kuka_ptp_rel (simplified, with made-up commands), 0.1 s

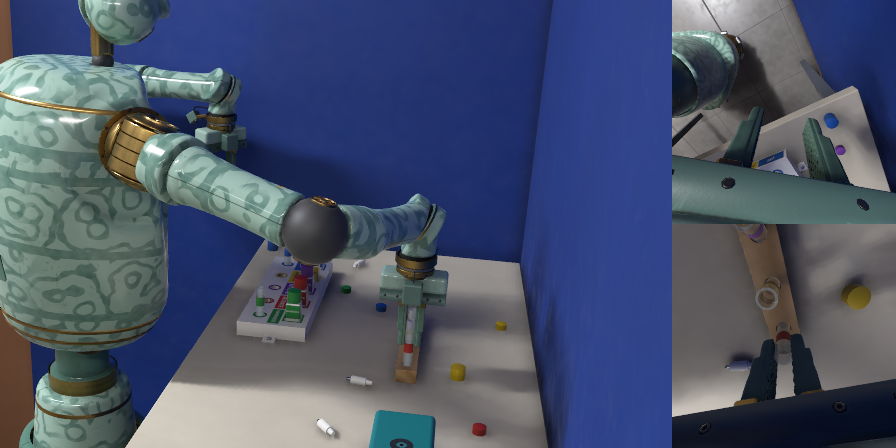R joints 73 66 -80 96 109 -97 7, 459 -398 75, 0 0 -100, 78 -62 0, 15. L joints 88 66 -82 120 124 -113 13, 401 301 176, 0 1 -100, 98 21 0, 40. Torso joints 371. Base. Camera -371 -1536 731, 48 82 -31, 87 -49 5

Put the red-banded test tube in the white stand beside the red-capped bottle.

R: PTP_REL {A1 1.36, A2 0.44, A3 0.25, A4 0.75, A5 1.59, A6 -1.94, A7 1.02}
R: GRIP(0.0)
L: PTP_REL {A1 -0.01, A2 0.05, A3 0.01, A4 0.04, A5 -0.01, A6 0.02, A7 -0.01}
